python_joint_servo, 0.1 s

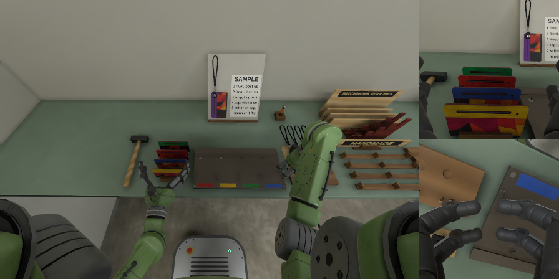R joints 23 -32 78 66 121 147 -15, 406 -335 876, 0 1 -100, -39 92 1, 16, tips 18 -16 131, 18 16 131, -18 15 130, -18 -16 130. L joints -31 -58 12 128 69 36 5, 384 165 971, 100 0 0, 0 -100 0, 126, tips 18 84 140, 18 -83 141, -18 -83 141, -18 83 141. Torso joints 692. Base. Head 0 54. Camera 103 0 1529, 58 0 -81, 0 -100 0
right.servo_j([0.408, -0.555, 1.362, 1.153, 2.118, 2.565, -0.264])
right.gripper.move(0.016)
right.move_thumb(0.018, -0.016, 0.131)
right.move_index(0.018, 0.016, 0.131)
right.move_middle(-0.018, 0.015, 0.130)
right.move_ring(-0.018, -0.016, 0.130)
left.servo_j([-0.539, -1.008, 0.212, 2.241, 1.197, 0.635, 0.084])
left.gripper.move(0.126)
left.move_thumb(0.018, 0.084, 0.140)
left.move_index(0.018, -0.083, 0.141)
left.move_middle(-0.018, -0.083, 0.141)
left.move_ring(-0.018, 0.083, 0.141)
torso.move(0.692)
base.move(0.000, 0.000, 0.000)
head.move(0.001, 0.950)

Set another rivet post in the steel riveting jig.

right.servo_j([0.546, -0.508, 1.368, 1.089, 2.129, 2.538, -0.384])
right.move_thumb(0.018, -0.016, 0.130)
right.move_index(0.018, 0.016, 0.130)
right.move_middle(-0.018, 0.016, 0.130)
right.move_ring(-0.018, -0.016, 0.131)
left.servo_j([-0.539, -1.007, 0.212, 2.241, 1.198, 0.637, 0.083])
left.move_index(0.018, -0.084, 0.141)
left.move_middle(-0.018, -0.084, 0.141)
left.move_ring(-0.018, 0.084, 0.141)
